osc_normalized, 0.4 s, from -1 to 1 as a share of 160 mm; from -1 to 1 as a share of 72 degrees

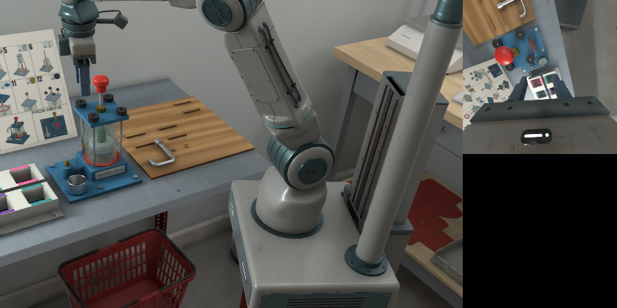R 517 -199 1145, -3 -2 -100, -23 97 -1, 52. Base. Camera 406 967 1750, -17 -82 -55, -99 13 12

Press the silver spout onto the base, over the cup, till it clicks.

[-0.128, -0.112, 0.004, 0.016, -0.088, -0.120, 0.05, 0.000, 0.000, 0.000]
